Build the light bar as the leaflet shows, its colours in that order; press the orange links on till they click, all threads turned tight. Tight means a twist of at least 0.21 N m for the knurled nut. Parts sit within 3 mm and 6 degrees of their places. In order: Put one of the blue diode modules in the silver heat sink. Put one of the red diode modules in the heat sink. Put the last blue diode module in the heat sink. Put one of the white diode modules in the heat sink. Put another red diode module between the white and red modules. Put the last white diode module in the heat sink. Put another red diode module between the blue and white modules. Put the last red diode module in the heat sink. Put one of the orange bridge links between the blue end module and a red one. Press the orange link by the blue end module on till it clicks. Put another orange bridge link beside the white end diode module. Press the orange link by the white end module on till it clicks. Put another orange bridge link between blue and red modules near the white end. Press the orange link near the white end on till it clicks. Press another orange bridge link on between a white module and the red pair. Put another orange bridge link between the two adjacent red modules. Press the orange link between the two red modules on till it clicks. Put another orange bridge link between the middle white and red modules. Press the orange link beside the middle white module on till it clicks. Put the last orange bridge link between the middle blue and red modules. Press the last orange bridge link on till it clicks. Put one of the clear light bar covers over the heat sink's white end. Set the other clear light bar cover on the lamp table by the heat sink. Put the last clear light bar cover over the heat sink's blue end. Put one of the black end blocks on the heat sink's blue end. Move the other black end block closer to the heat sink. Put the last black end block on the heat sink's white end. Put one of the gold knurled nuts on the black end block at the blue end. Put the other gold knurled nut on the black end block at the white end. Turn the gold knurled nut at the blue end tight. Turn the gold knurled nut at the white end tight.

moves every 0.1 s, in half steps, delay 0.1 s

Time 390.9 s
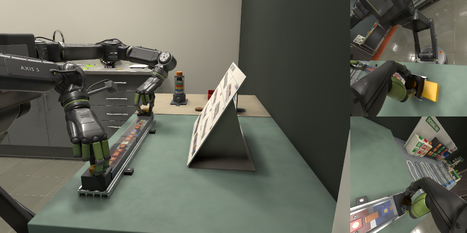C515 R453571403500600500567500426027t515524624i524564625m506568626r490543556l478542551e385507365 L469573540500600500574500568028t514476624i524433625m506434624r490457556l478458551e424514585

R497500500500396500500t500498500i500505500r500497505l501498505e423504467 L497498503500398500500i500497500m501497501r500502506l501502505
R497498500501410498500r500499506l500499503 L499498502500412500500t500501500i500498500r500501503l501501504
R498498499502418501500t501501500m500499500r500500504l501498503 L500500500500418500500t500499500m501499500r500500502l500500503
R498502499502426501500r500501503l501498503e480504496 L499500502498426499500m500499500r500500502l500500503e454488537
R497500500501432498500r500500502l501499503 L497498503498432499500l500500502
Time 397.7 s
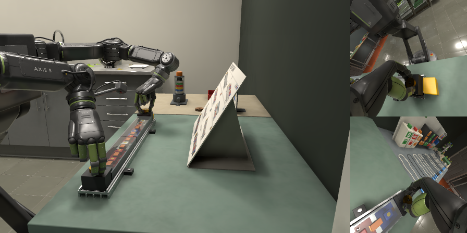C515 R452572403499600501539502408019t514530624i524562625m506566625r490543556l478542551e393508370 L469573540500600500592500539019t516471624i524435625m507437625r490457556l478459551e429513578

R498496499t503523492i499491497m500489496 L496500502t503477492i498511496m499511495
R498494496498494499500t500504499i500498499m500498499 L493500502502494501500t500496499i500502499m500502499
R500492494497454497500t500498500i500502500m500502500 L493500502502452501500t500502500i500498500m500498500
R498494496497408497500t499497500i499504500m500504500 L495500503502408501500t501503500i500496500m500496500e460504566
R494496498498388499500t499494499i500509500m500509500r500499501l500499501 L495500503500388500500t502507500i500491500m500492500r500501501l500501501
R494498498498386499500t498495499i500508500m500505500r500499502l500500503 L494500500500388500500t503507500i500494500m500491500r500501502l501502503
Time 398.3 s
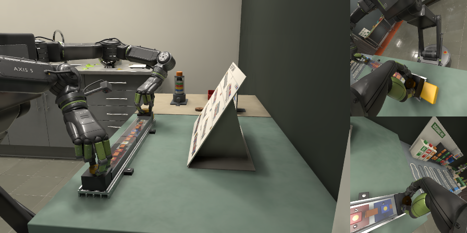C515 R453572403500600500575500434028t516524625i523565625m506569625r490543556l478542551e385507365 L469573540500600501566499575027t514475624i524432625m507434625r490457556l478459551e424513585

R497498497498398499500r500498506l500499504e420504467 L498498499499398502500t501504500m499492500r500502506l500502505e437492569
R498498499500412500500t500499500r500499504l501498506 L500498500497410500500t500501500i499500500m499494500r500501504
R500500500502420501500r500498504 L500498500498420499500t499499500r500503504l500500502
R498500499502426501500r500498503l500500502 L500498500498428499500m500499501r500501505l500499503
R498498499501432498500r500499503l500500502e489502498 L497498500498434499500m500501501e463478527
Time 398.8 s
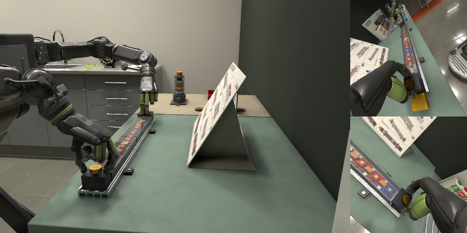C515 R452572403500600500599501516037t514520624i524572625m506573625r490540562l478540558e367509357 L468573540499600500483500599038t515479624i524428625m506424625r490460562l478461556e408512603

R497498500501434498500t501501500 L497498500500434500500m500502501r500499503l501500502
R497498500500434500500 L497500503500434500500m500503500l501500501
R497498500500434500500r500501501 L497500503500434500500m500503500
R497498500500434500500r500501501l501499501 L499500502500436500500l500501501
R499498502502434501500r500501501 L500500500500436500500t501496499i500501500m500502499e497510503
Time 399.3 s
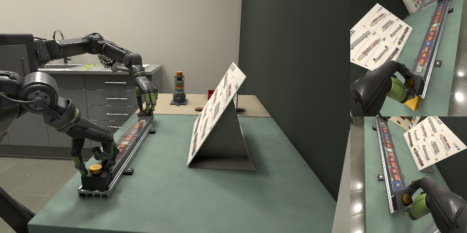C515 R452572402500600500571500570036t515521624i524572625m506572625r490540565l478540559e367510357 L468573540500600499429500571036t515479624i524428625m506427625r490460566l479460559e400507609

R499498502502430501500 L499500502500430500500t501490499i500504500m500504499r500500497l500500498
R497498503500426500500 L500498503498424499500t501488498i500505500m500505499
R496500502500422500500 L502498501498420499500t501492499r500500497l501499497
R497498500500412500500 L500498500500410500500t500499500i500501500m500501500r500500497l501499498
R498498499500400500500 L501498498500400500500t501504501i500498500m500498501l500500498
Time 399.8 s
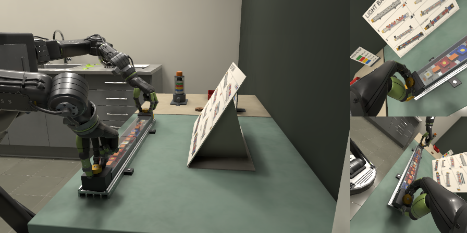C515 R452572402500600501509499600036t515521624i524572625m506572625r490540566l479539560e380513362 L468573541500600499400500509024t514471623i524432625m506432624r490460563l479460556e402509608

R500498500499392502500 L501498498500392500500r500499499l500500499e578494432
R500498500499392502500e587500568 L500498500500390500500r500500501l500500501
R498496499499424502500 L497498500501424498500t500504500i500498500m500497500r500500502l500500502
R497496500499470502500 L496498499502470501500t500503500m500498500r500500502l500501502
L494498500502494501500t500504500i500498500m500498500r500500504l500501503
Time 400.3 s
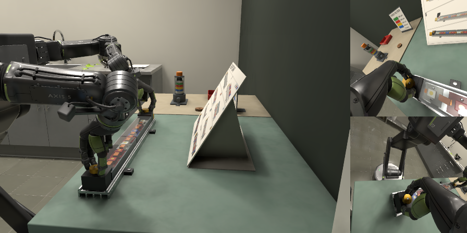C515 R453572402499600501432498573036t515521624i524572625m506572625r490540566l479539560e400514376 L468573540501600499426501432032t515476624i524429625m506429625r491460562l479460556e419509592

Lr500500502
Lr499500502
Ll500500501
Rt500504500i500496500m500495500 Lt500495500i500504500m500505500r500500501
R497496500 Lt500495500
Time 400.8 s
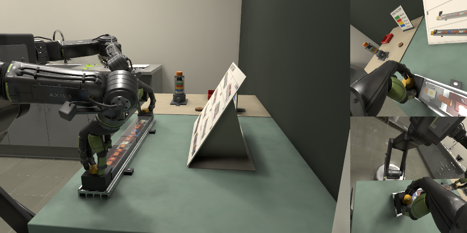C515 R452572402499600501432499573036t515521624i524572625m506572625r490540566l479539560e401514376 L468573540501600500427501432036t515479624i524428625m506428625r490460566l478461559e420509591

R497496500500502500500m500495500 L499498502500502500500i500504500m500505500
Rt500503500i500496500m500495500 Lt500497500i500504500m500505500
R497498500498512499500m500499500 L499498502500512500500t500497500i500504500m500505500
R497498500497534497500t500503501i500496501m500501500 L500498500500534503500t500497500i500504500m500502500
R497498500498550496500i500501500 L498498499500550503500t500501500i500504500m500499500
